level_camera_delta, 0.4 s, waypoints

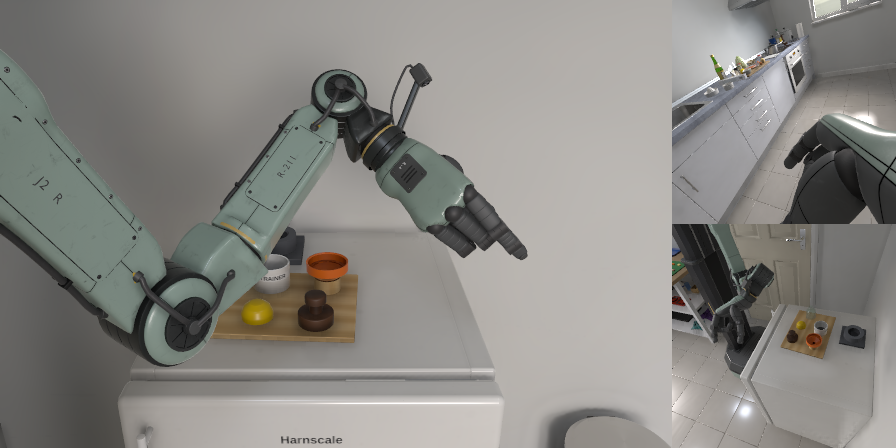R 205 303 706, 76 63 17, 14 9 -99, 58, tips 20 2 149, 20 105 150, 8 53 90, -13 48 80. Camera 551, 0 39 92, 100 0 0

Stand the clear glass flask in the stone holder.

R443508521489470505476t500517500i500486500m500500500r500500501
